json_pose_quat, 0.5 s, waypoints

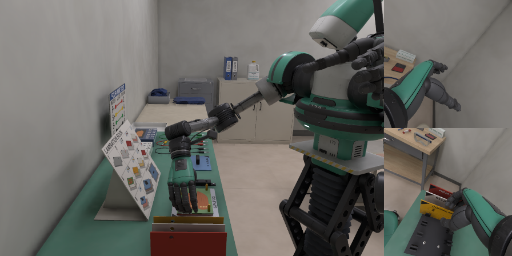R 510 -37 166, -20 12 -97, 53 85 0, 34, tips 15 22 125, 21 72 125, 4 72 125, -12 72 122, -28 74 109. L 507 376 585, 93 -21 -29, -25 -97 -8, 96, tips 15 12 123, 21 -106 124, 4 -106 125, -13 -107 122, -28 -104 102. Base. Camera 912 710 623, -45 -85 -26, -89 46 2
{"right": {"position": [0.510, -0.037, 0.166], "rotation": [0.112, -0.272, -0.955, -0.032], "gripper": 0.034, "thumb": [0.015, 0.022, 0.125], "index": [0.021, 0.072, 0.125], "middle": [0.004, 0.072, 0.125], "ring": [-0.012, 0.072, 0.122], "little": [-0.028, 0.074, 0.109]}, "left": {"position": [0.507, 0.376, 0.585], "rotation": [0.040, 0.793, -0.125, 0.595], "gripper": 0.096, "thumb": [0.015, 0.012, 0.123], "index": [0.021, -0.106, 0.124], "middle": [0.004, -0.106, 0.125], "ring": [-0.013, -0.107, 0.122], "little": [-0.028, -0.104, 0.102]}, "base": [0.000, 0.000, 0.000]}

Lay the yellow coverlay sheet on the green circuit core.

{"right": {"position": [0.512, -0.031, 0.163], "rotation": [0.096, -0.233, -0.967, -0.041], "ring": [-0.013, 0.072, 0.122]}, "base": [-0.001, -0.001, 0.000]}
